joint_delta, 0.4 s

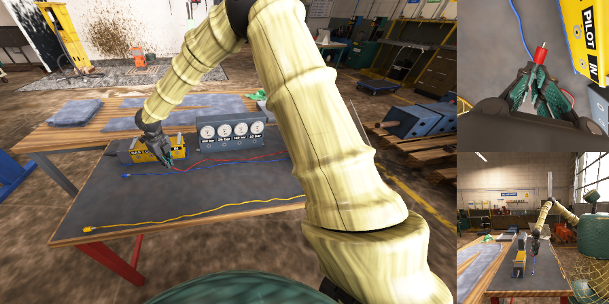R joints 131 1 35 98 -44 -47 19, 738 50 85, 6 -5 -100, 60 -79 8, 7. Torso joints 562. Base. Head -20 41. Camera 130 -29 616, 71 -26 -65, -34 -94 0

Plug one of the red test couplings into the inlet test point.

R530502473536548522637493
